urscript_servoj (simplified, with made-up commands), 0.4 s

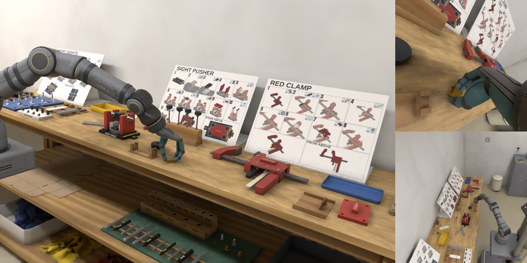R joints 55 50 -12 65 35 34 -39, 387 -524 15, 0 0 -100, 71 -70 0, 19, tips 12 21 105, 20 52 106, 5 53 105. Torso joints 494. Base. Camera -455 -1148 422, 81 51 -28, 55 -83 7
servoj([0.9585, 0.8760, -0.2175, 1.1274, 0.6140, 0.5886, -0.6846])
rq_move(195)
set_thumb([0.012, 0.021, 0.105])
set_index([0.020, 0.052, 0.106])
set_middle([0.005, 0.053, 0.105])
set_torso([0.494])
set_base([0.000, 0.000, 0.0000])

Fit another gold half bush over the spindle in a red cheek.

servoj([0.9279, 0.7847, -0.2466, 1.2064, 0.5989, 0.5929, -0.6395])
rq_move(245)
set_thumb([0.014, 0.036, 0.101])
set_index([0.019, 0.045, 0.104])
set_middle([0.005, 0.049, 0.103])
